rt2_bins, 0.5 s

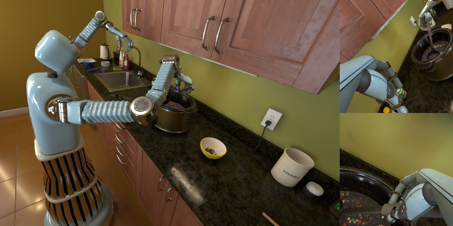R 653 -228 286, -11 20 -97, 99 -4 -12, 12, tips 17 74 126, 25 105 127, 6 99 125, -11 96 122, -26 99 105. L 530 311 419, 0 0 -100, -71 71 0, 46, tips 16 -58 127, 25 -120 127, 6 -121 127, -11 -121 123, -27 -124 106. Camera 25 -849 652, 58 63 -52, 78 -61 13

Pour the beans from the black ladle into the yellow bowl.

0 126 120 141 120 129 124 255 128 128 128 128 128 128 128 128 128 128 128 128 128 128 128 128 128 128 128 128 128 148 128 128 128 128 128 128 128 128 128 128 128 128 128 128 128
